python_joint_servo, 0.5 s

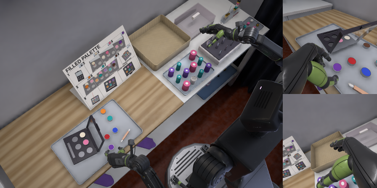R joints 17 70 2 119 -110 54 -95, 503 -305 295, 41 75 -52, 86 -51 -7, 96, tips 15 -12 123, 21 106 124, 4 106 125, -13 107 122, -28 104 102. L joints -18 33 17 125 12 -66 85, 424 409 51, 57 -28 -78, -44 -90 0, 28, tips 15 -17 124, 15 -76 125, 7 -44 75, -10 -40 66, -21 -39 59. Torso joints 384. Base. Camera 72 558 1378, 33 -32 -89, -67 -74 1
right.servo_j([0.293, 1.224, 0.034, 2.077, -1.920, 0.942, -1.660])
right.gripper.move(0.096)
right.move_thumb(0.015, -0.012, 0.123)
right.move_index(0.021, 0.106, 0.124)
right.move_middle(0.004, 0.106, 0.125)
right.move_ring(-0.013, 0.107, 0.122)
right.move_little(-0.028, 0.104, 0.102)
left.servo_j([-0.307, 0.572, 0.296, 2.189, 0.213, -1.147, 1.489])
left.gripper.move(0.028)
left.move_thumb(0.015, -0.017, 0.124)
left.move_index(0.015, -0.076, 0.125)
left.move_middle(0.007, -0.044, 0.075)
left.move_ring(-0.010, -0.040, 0.066)
left.move_little(-0.021, -0.039, 0.059)
torso.move(0.384)
base.move(0.000, 0.000, 0.000)

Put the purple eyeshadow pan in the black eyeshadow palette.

left.servo_j([-0.212, 0.447, 0.176, 2.204, -0.035, -1.286, 1.587])
